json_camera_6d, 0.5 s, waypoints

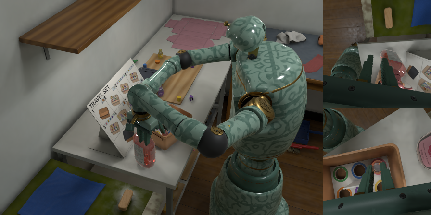R 12 101 1506, 34 88 33, -65 47 -60, 16. L -65 122 1221, 3 78 62, -77 -38 51, 18. Base. Camera 1898, -2 -78 -63
{"right": {"position": [0.012, 0.101, 1.506], "rotation": [0.684, 0.016, -0.729, -0.648, 0.473, -0.598], "gripper": 0.016}, "left": {"position": [-0.065, 0.122, 1.221], "rotation": [-0.633, 0.497, -0.594, -0.774, -0.379, 0.508], "gripper": 0.018}, "base": [0.000, 0.000, 0.000]}

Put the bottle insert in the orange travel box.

{"right": {"position": [0.013, 0.122, 1.524], "rotation": [0.685, 0.018, -0.728, -0.649, 0.471, -0.598], "gripper": 0.000}, "left": {"position": [-0.065, 0.122, 1.221], "rotation": [-0.633, 0.497, -0.594, -0.774, -0.378, 0.508], "gripper": 0.018}, "base": [0.000, 0.000, 0.000]}
